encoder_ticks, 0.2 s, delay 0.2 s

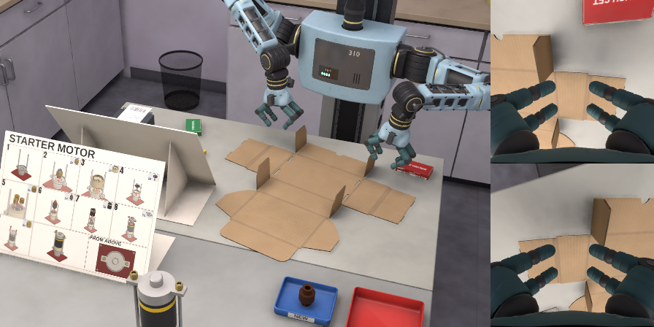R joints 150 31 -139 125 -47 52 156, 370 -103 82, 2 14 -99, 12 98 14, 41, tips 19 -28 113, 19 28 113, -19 28 113, -19 -29 113. L joints 100 68 -90 117 103 -91 -47, 414 237 81, -2 -14 -99, 13 98 -14, 40, tips 19 28 112, 19 -28 112, -19 -28 112, -19 28 113. Torso joints 601. Base. Camera 2009 495 1124, -76 -33 -56, -42 91 3
3750,2403,463,3475,1515,2642,3821,41,19,-28,113,19,28,113,-19,28,113,-19,-29,113,3186,2817,1025,3378,3225,1012,1509,40,19,28,112,19,-28,112,-19,-28,112,-19,28,113,601,0,0,2048

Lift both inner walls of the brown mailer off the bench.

3616,2595,464,3387,1332,2768,3726,41,19,-29,113,19,29,113,-19,29,113,-19,-28,113,3146,2777,994,3143,3169,1021,1307,40,19,29,112,19,-29,113,-19,-29,113,-19,29,112,601,0,0,2048
